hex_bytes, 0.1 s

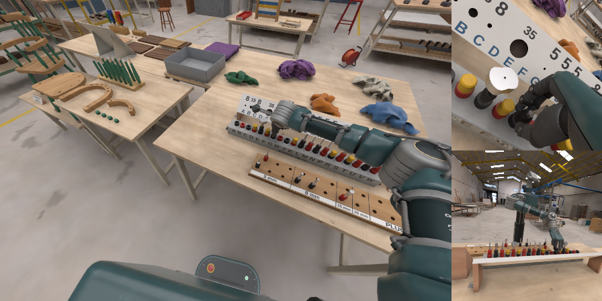R 225 530 514, 1 100 3, 46 -3 89, 13, tips 14 31 125, 26 58 126, 6 60 126, -10 43 56, -22 42 51. Base. Camera 615, 0 79 61, 100 0 0

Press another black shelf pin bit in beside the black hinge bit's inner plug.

8008017DF800800800D6E7FF7F17F78008008007FF81A7F9800800800800800800800800800
